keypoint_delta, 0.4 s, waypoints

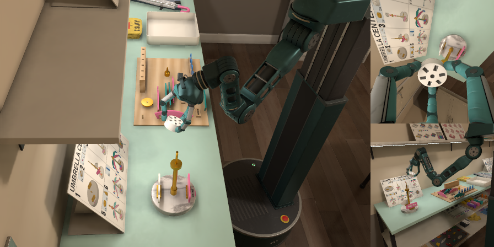R 27 843 809, -34 90 -28, 93 28 -24, 54, tips 0 -34 152, 31 18 152, -31 18 152. Base. Camera 1183, 5 72 69, 100 -7 0

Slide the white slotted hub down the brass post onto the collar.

R478518408581543545560506562t500511497i487492496m513493496 B500500500
